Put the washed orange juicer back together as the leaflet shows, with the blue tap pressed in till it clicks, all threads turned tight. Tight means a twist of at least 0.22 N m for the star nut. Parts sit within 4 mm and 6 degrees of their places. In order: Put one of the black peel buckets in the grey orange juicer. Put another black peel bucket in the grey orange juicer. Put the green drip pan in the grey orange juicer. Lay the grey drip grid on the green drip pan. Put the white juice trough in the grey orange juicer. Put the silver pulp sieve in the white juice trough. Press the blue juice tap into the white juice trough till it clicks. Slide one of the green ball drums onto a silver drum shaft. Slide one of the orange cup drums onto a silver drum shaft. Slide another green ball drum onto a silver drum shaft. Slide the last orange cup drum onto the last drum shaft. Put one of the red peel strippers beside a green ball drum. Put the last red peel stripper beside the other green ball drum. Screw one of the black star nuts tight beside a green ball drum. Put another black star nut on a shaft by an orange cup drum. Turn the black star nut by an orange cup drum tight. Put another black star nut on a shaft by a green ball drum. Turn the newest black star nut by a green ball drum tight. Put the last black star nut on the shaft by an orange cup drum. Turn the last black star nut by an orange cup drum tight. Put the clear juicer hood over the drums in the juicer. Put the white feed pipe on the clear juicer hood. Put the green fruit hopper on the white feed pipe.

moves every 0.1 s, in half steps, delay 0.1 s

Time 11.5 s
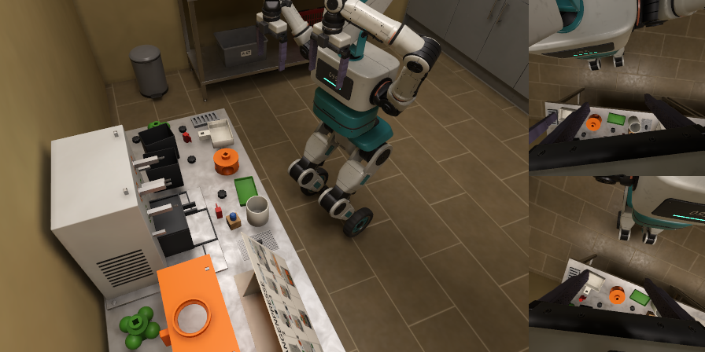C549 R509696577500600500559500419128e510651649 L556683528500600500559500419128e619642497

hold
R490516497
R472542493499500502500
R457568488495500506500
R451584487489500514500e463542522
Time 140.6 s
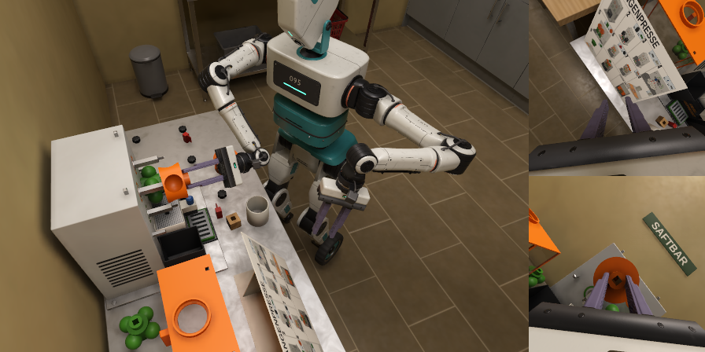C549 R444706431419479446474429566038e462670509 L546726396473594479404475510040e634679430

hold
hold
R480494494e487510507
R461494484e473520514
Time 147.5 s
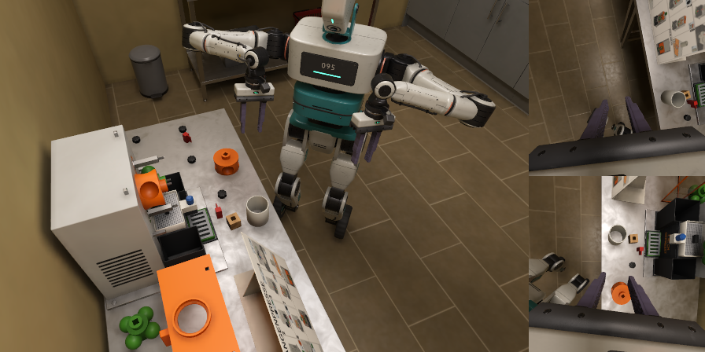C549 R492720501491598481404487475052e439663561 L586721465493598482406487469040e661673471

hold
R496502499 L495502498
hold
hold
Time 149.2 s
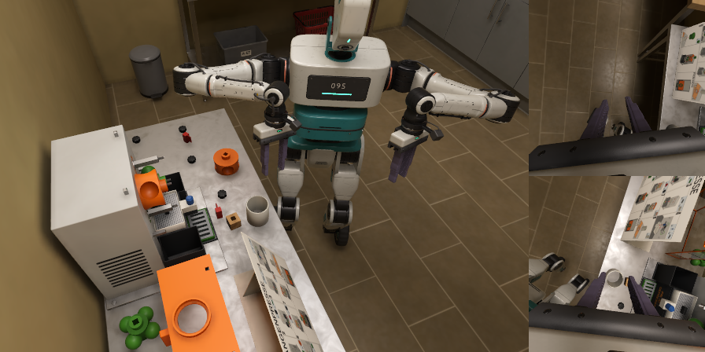C549 R515721443499598479419487444052e446663482 L615721442500598480422487438040e686673477

B551504570
B546503563
B540502555
B533501545
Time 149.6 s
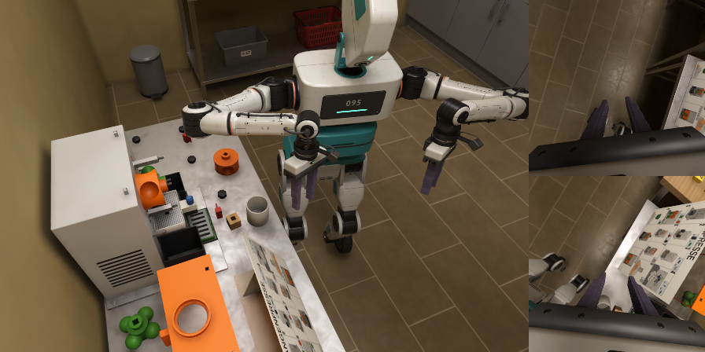C549 R537721414503598480431487429052e462663439 L636721433503598481436487424040e698673481

L498500502 B524501533
B514501519
R497498503 L498498501
L498498501
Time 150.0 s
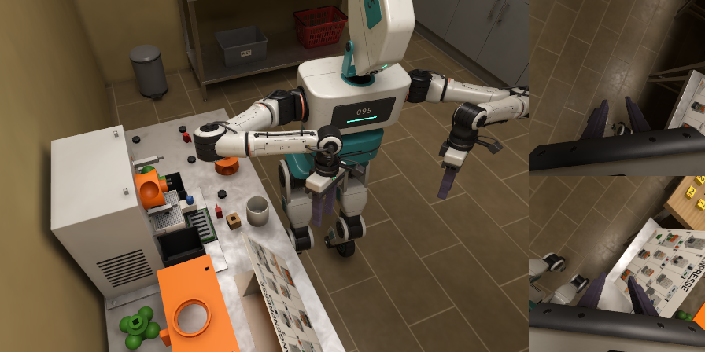C549 R546721406504598480436487424052e469663425 L643721430505598481441487420040e702673482

hold
hold
hold
hold
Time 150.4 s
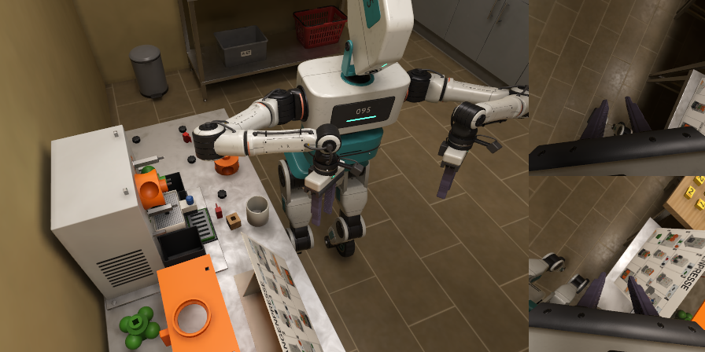C549 R546721406504598480436487424052e468663426 L643721431505598481441487420040e701673482

hold
B500500499
B500500496
B501500491
B501500485
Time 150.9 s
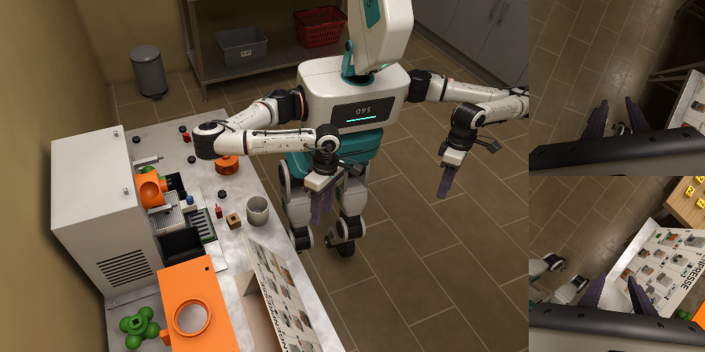C549 R545721406504598479435487425052e468663426 L642721430505598481440487421040e701673481

B501500480
B502500474
L498500500 B503500468
R498500500 B503500463
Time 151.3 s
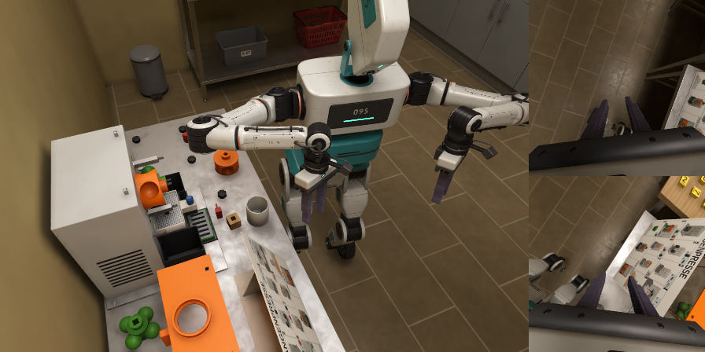C549 R536721408502598479429487430052e461663434 L635721424503598481434487426040e698673469

B503500458
B503500453
B503500448
B504500444
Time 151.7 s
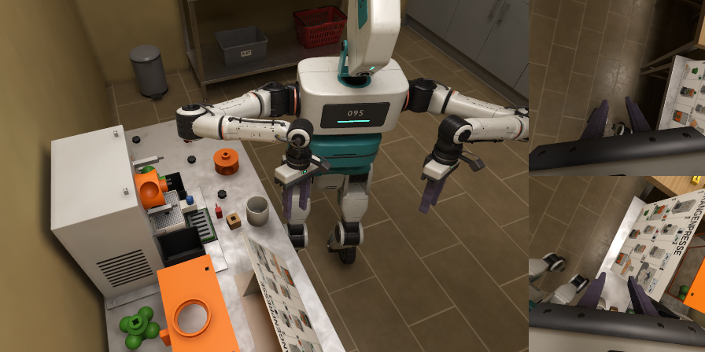C549 R522721412499598479420487441052e451663449 L622721414500598481424488436040e691673450

B505499440
B505499436
B505500432
B505500429
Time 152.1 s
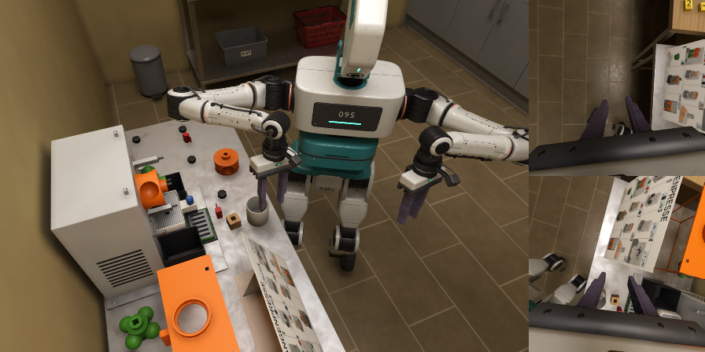C549 R504721422495598480410487458052e442663472 L602721404497598481413488452040e677673426

L500500500 B505500426
R498500500 B505499423
B505499421
B506500419
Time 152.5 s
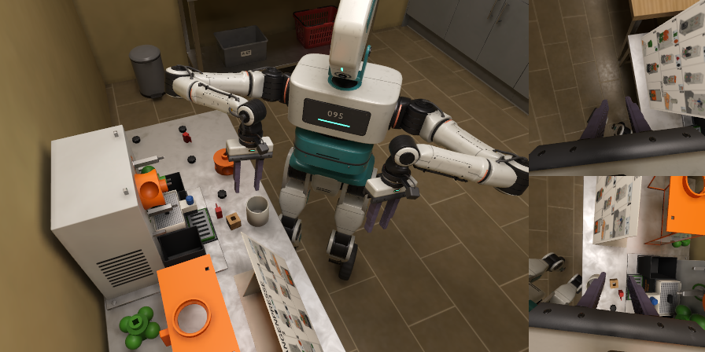C549 R484721437491598481403487480052e436663501 L576721397492598482404488474040e654673401

B506500418
B506500417
B506499416
B506499415
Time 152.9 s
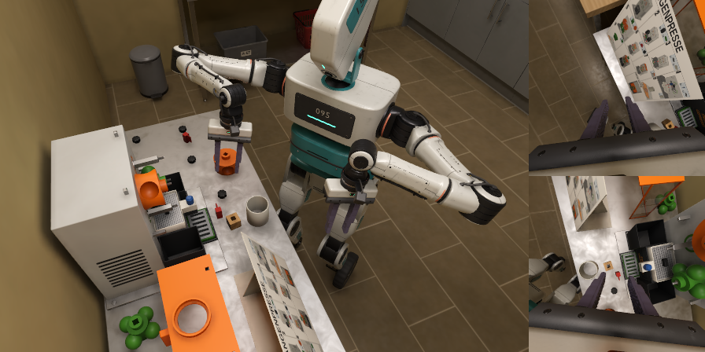C549 R469721459486598484401487505052e438663532 L547721396488598485401488499040e623673380

B506499415
B506500416
B506500417
B506500418
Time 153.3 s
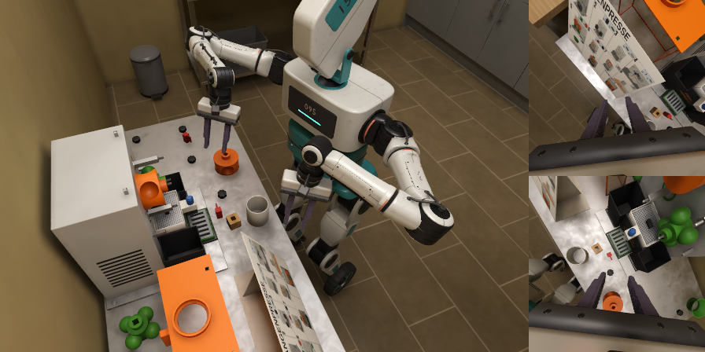C549 R459721484483598488406487530052e448663563 L518721404485598489404488524040e588673369

B506500419
B506499421
B505499424
B505500427
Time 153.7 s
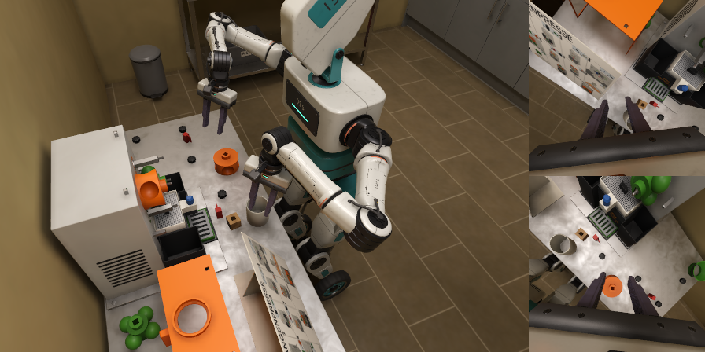C549 R455721509480598493416487552052e464663589 L494721417482598493413488547040e553673366

B505500429
B505500432
B505500436
B504500441
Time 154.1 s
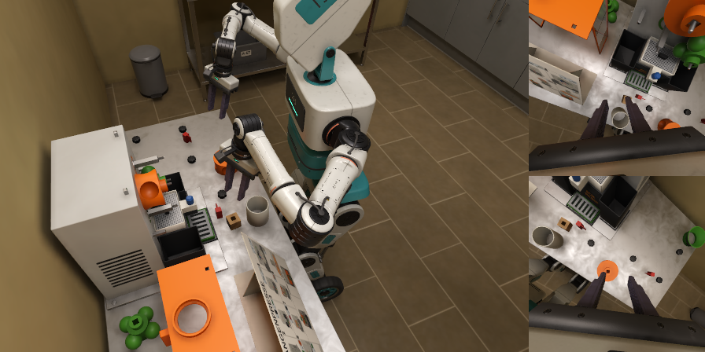C549 R457721529479598496427487567052e478663603 L478721431481598496423488562040e530673369

B504499445
B504499449
B503500454
R500500498 B503500459
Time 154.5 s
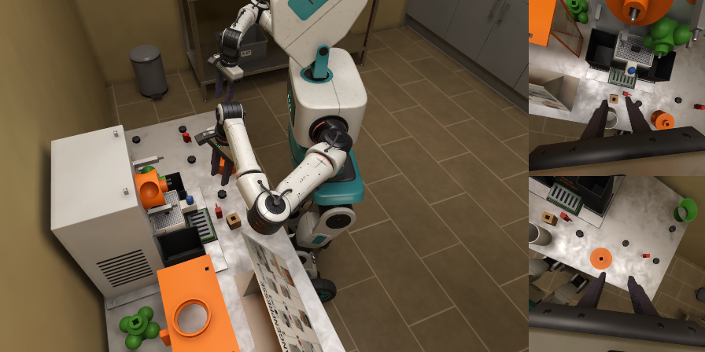C549 R462721547479598500440487579052e499663618 L465721447481598499435488575040e502673378

B502500464
B502500469
B502500474
L500500498 B502500480
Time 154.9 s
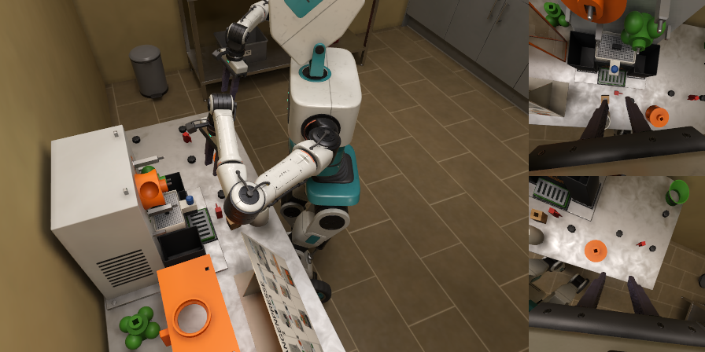C549 R466721556479598502448487584052e507663623 L460721456481598501442488581040e491673383

L500500498 B501500486
R498500498 L502500498 B500500492
hold
hold
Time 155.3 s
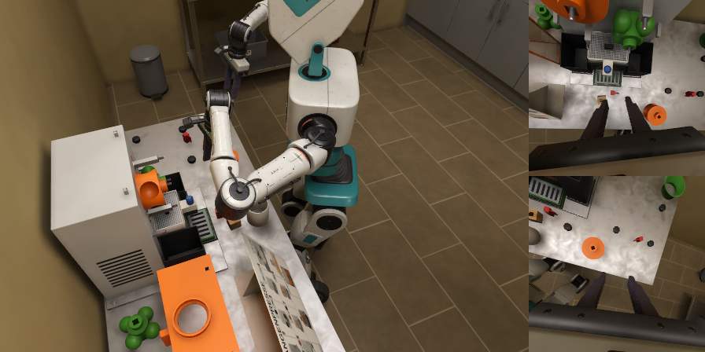C549 R468720559479598503451487586052e513663625 L458721459481598502445488583040e486673386

hold
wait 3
L502500502500502500500
L504502504502506498500
L509504505504508496500
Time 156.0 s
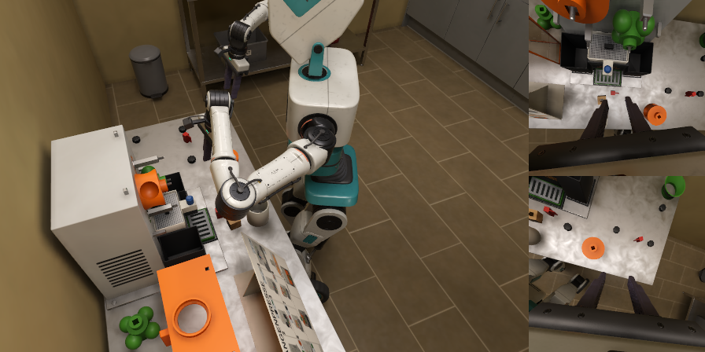C549 R468721559479598503451487586052e512663625 L458721460481598502446487583040e486673386

L511506507506512495500e511498489
L515506509508516495500e517494484
L517504512510518495500e517498484
L520504516511522493500e518496482
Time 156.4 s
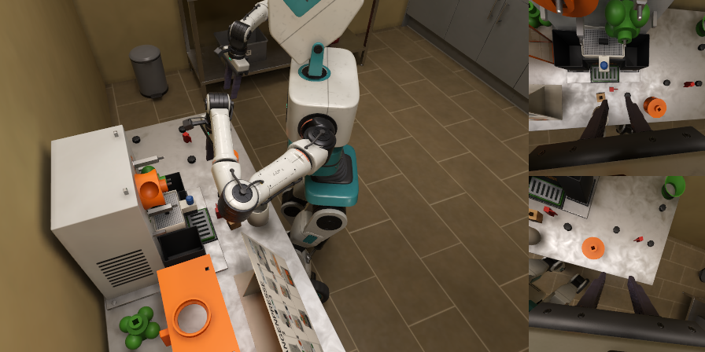C549 R468721559479598503451487586052e512663625 L461722461485598509454485588040e489673384

L522504518515524492500e522498482
L524502520518526494500e526502477
L528500523520528496500e528500477
L529496529524530498500e530496479
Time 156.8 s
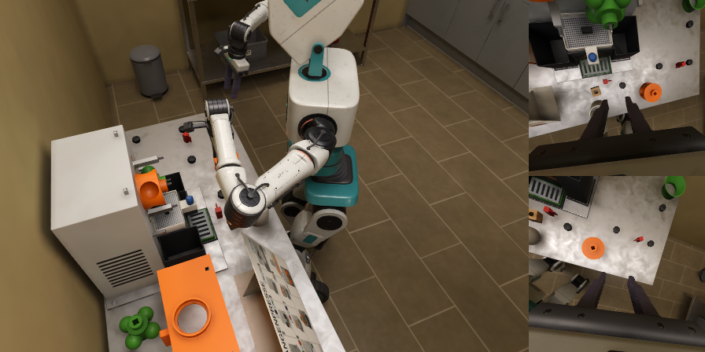C549 R468721559479598503451487586052e513663625 L465723465492598520468478592040e493672381

L529492531528530497500e534500477
L527486533530530501500e538502474
L526478536535530505500e540504476
L522470538539528508500e544510474
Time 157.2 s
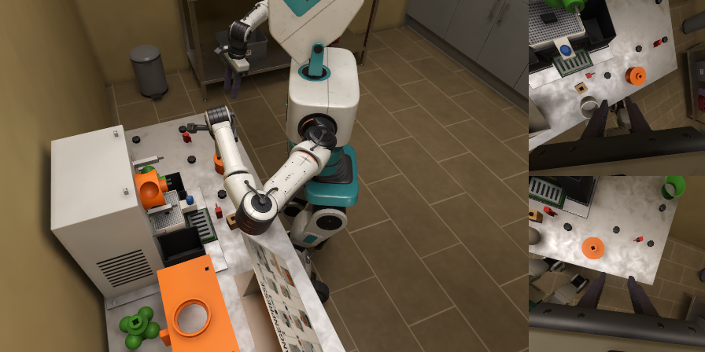C549 R468721559479598503451487586052e513663625 L472720473500590543492457590040e502672374

L516464541541526512500e544508476
L510456539544522516500e546508477
L504444538546518522500e550514477
L502434540548514521500e544512482
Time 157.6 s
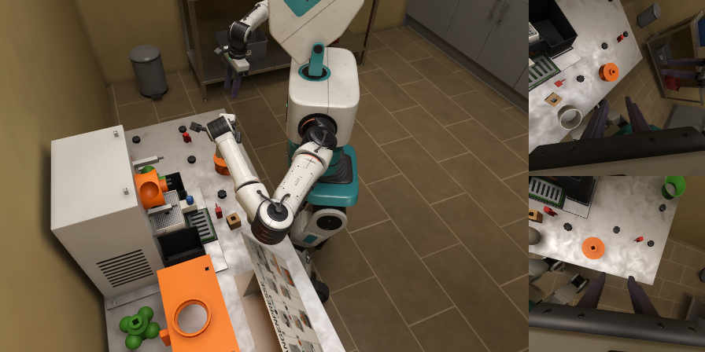C549 R468721559479598503451487586052e513663625 L475712481502572569513431571040e512675369

L509426555551510507500e518504494
L511414567551508491500e490500503
L500410566549504485500e475494510
L485408556549496485500e477498510
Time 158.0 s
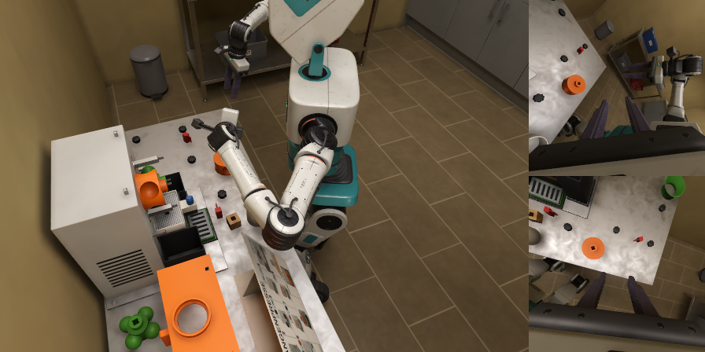C549 R468720559479598503451487586052e513663625 L477697492504546589520412544040e513675368

L468410545547490483500e477496510
L451420537542484482500e475498511
L434432529536478480500e475504511
L422448520530472479500e477504510
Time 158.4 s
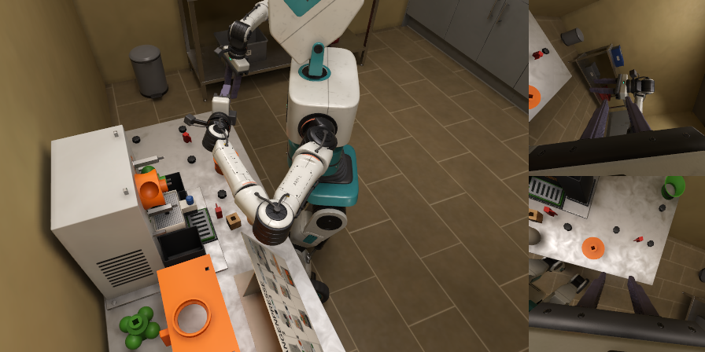C549 R468721559479598503451487586052e512663625 L469676503500509600505401509040e506674372

L413468513524468478500e477498512
L404492505518466474500e475500514
L403516499509466473500e477504512
L409538497501466470500e475504516
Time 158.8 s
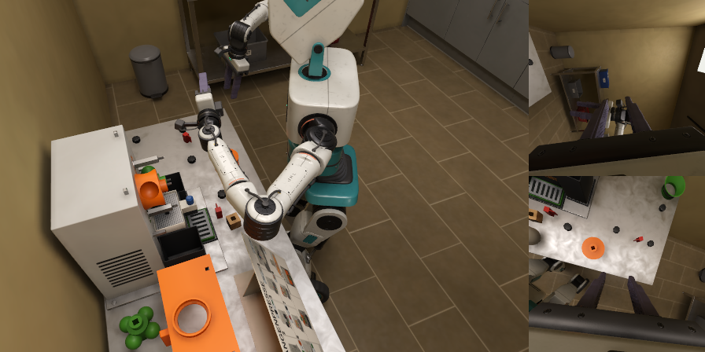C549 R468721559479598503451487586052e512663625 L449671506476496597486401493040e501674375

L417558494493468467500
L429580493487470465500e477504514
L441584488481472470500e479504514
L447562475470472481500e485494512
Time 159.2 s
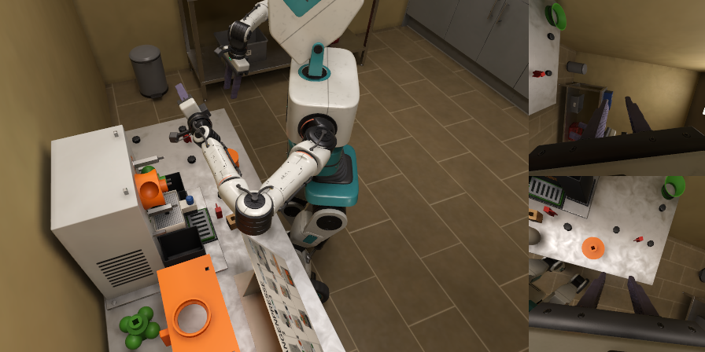C549 R468721559479598503451487586052e512663625 L433683505457508590467406493040e497674377

L452536461463472490500e493480507
L465528453459476492500e493476511
L479528450457482490500e495476509
L495528448457486488500e495476509
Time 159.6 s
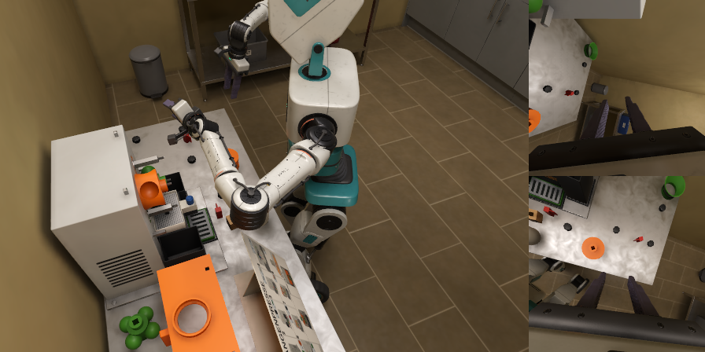C549 R468721559479598503451487586052e512663625 L422694496442538572456411512040e494670380

L511528447456490486500e497474508
L525528447456496486500e497474510
L533524449456500484500e495480509
L541520450458502484500e497476508
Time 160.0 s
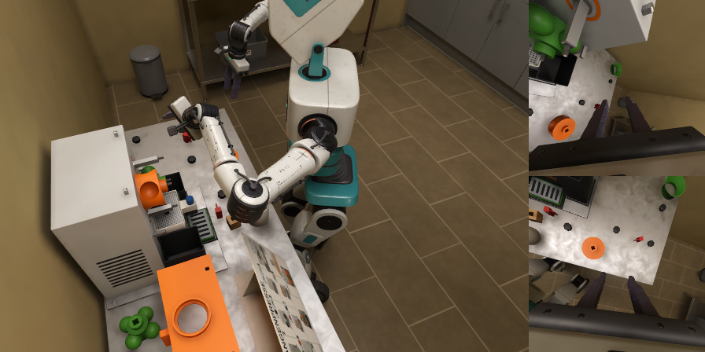C549 R468721559479598503451487586052e512663625 L426700484444564552447424537040e494665381

L547518449462506482500e499478508
L553514451464508481500
L554508453464510483500
L554504455466510483500
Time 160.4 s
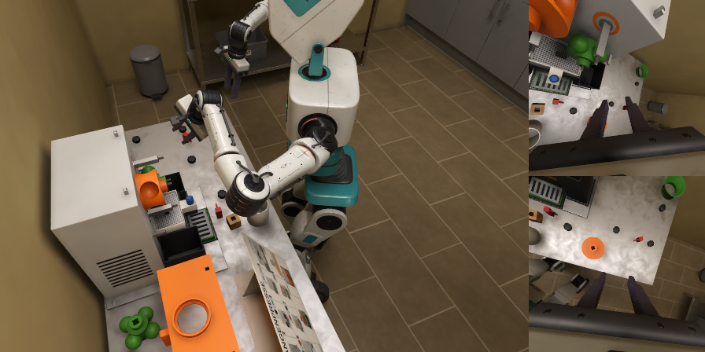C549 R468721559479598503451487586052e512663625 L437703473455583533441445559040e494660382

L554500457470512483500
L550496459474512484500
L546494461477512486500
L543494466477512486500
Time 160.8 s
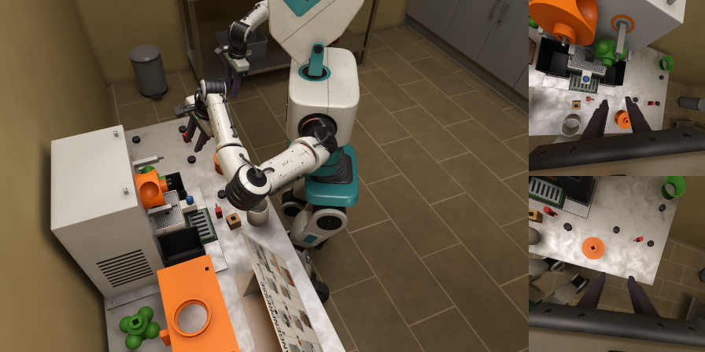C549 R468721559479598503451487586052e513663625 L448703464468593517442466574040e495657383

L539494470481510488500
L533494473483508490500
L528492475487508491500
L522494482489508493500
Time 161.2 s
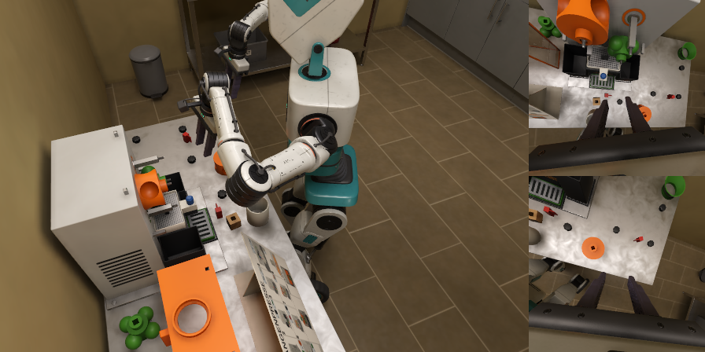C549 R468721559479598503451487586052e513663625 L456702457476597506446482582040e495655384

L517496486491504495500
L509496493494502497500
L504498498
L500500500500500498500
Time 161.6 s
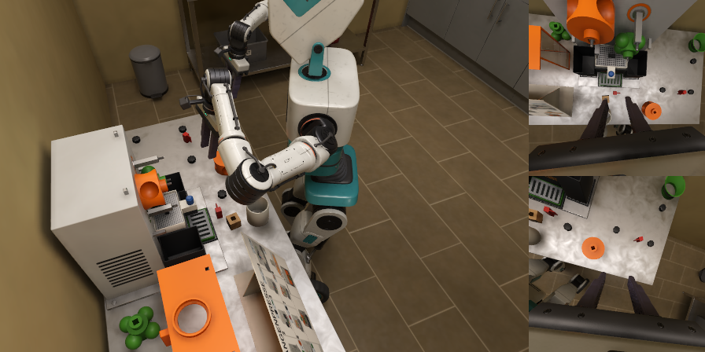C549 R468721559479598503451487586052e513663625 L459701455480598501448488584040e495654384

hold
hold
hold
L493492471500500500524
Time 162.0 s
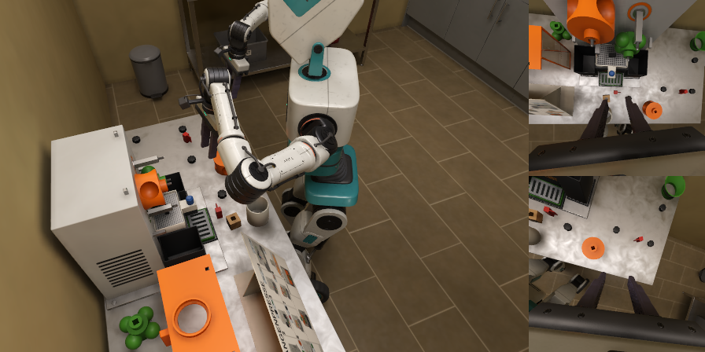C549 R468721559479598503451487586052e513663625 L459701455480598501448488584040e495654385

L486480439498500500500
L482468415498500502500
L480460401496500502500
L479458390
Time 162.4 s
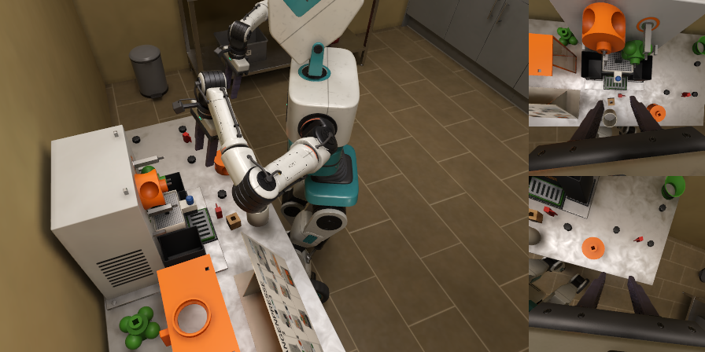C549 R468721559479598503451487586052e513663625 L456695441480598501448489585064e502658377

L477462384494498501500
L474472380e538516476
L470480380494500503500
L466494379494500503500
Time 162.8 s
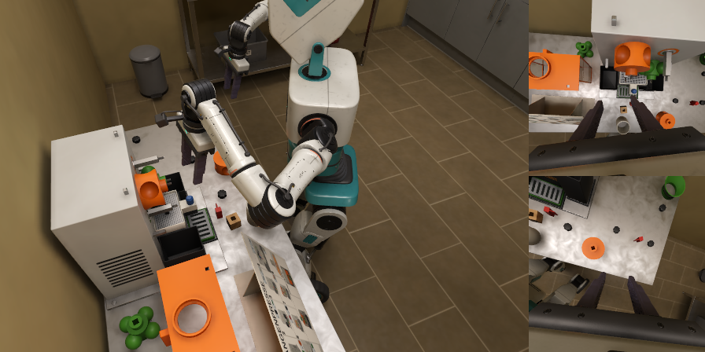C549 R468721559479598503451487586052e513663625 L451688415479598498447490584064e511663371

L462510381494498503500
L459528385494498501500
L455542392494498503500
L452558400494498503500
